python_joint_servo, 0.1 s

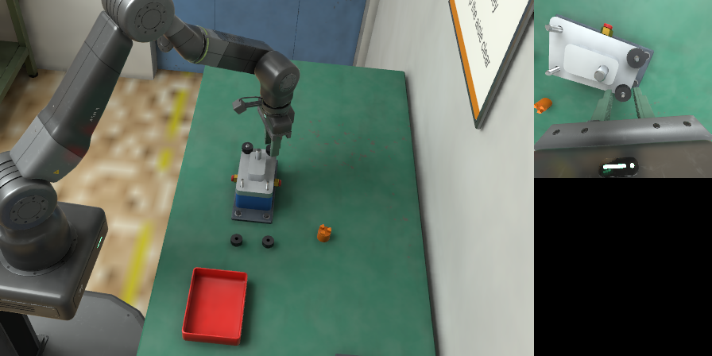R joints -44 49 72 0 59 -163, 525 353 108, 0 0 -100, -45 89 0, 34. Torso joints 513. Base. Camera 591 -696 1175, -4 66 -75, 99 14 6
arm.servo_j([-0.761, 0.863, 1.249, 0.001, 1.025, -2.852])
arm.gripper.move(0.034)
torso.move(0.513)
base.move(0.000, 0.000, 0.000)

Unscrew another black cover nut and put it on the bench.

arm.servo_j([-0.761, 0.853, 1.243, 0.000, 1.042, -2.407])
arm.gripper.move(0.035)
